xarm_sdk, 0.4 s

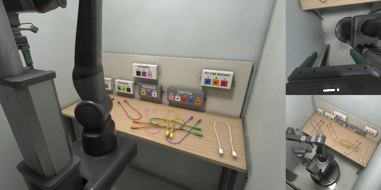R 4 324 412, 0 0 -100, 0 -100 0, 110. Base. Camera -345 -433 555, 81 43 -39, 46 -89 -2
arm.set_servo_cartesian([4.3, 324.3, 411.7, 179.9, -0.1, 0.0])
arm.set_gripper_position(850)
base.move(0.0, 0.0, 0.0)

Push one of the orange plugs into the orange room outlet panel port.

arm.set_servo_cartesian([4.7, 324.7, 391.1, 179.9, 0.0, 0.0])
